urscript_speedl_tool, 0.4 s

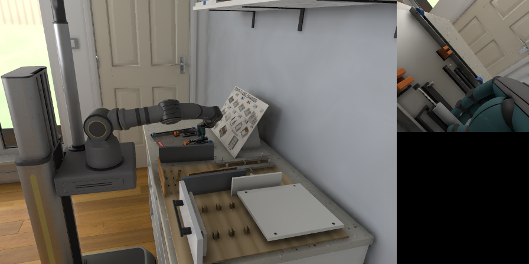R 27 587 1388, -3 99 14, -40 -14 90, 7, tips 12 29 104, 20 48 105, 5 49 105. Base. Camera 627, 1 37 93, 100 -2 0

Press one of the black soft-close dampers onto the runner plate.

speedl(in_tool([0.001, 0.002, 0.008, 0.31, -0.06, 0.00]), a=5)
rq_move(255)
set_thumb([0.000, 0.000, 0.000])
set_index([0.000, 0.000, 0.000])
set_middle([0.000, 0.000, 0.000])
set_base([0.000, 0.000, 0.000])
